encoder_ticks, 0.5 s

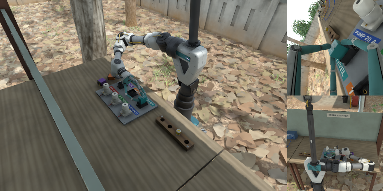R joints 68 73 -81 126 -33 35 -89, 427 -7 70, 0 96 -29, 2 -29 -96, 38, tips 0 -19 196, 28 9 199, -27 8 199. Torso joints 207. Base. Camera 897 639 775, -45 -60 -65, -80 60 1
2825,2879,1126,3477,1677,2443,1036,38,0,-19,196,28,9,199,-27,8,199,207,0,0,2048

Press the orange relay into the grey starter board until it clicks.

2968,2971,1175,3485,1535,2601,1178,60,0,-36,199,32,18,199,-32,18,199,207,0,0,2048
